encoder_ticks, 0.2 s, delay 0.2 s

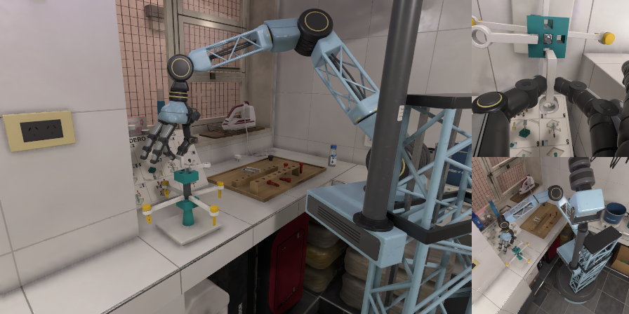R joints -18 37 61 93 -31 65 -32, 404 605 262, -4 10 -99, -44 89 11, 5, tips 0 -15 175, 30 99 175, 0 13 177, -30 99 175. Torso joints 501. Base. Camera -502 727 503, 90 -34 -27, -35 -94 1
1846,2474,2737,3104,1691,2782,1682,5,0,-15,175,30,99,175,0,13,177,-30,99,175,501,0,0,2048

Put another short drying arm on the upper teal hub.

1844,2480,2730,3113,1685,2769,1685,0,0,0,168,30,99,175,0,-11,166,-30,99,175,501,0,0,2048
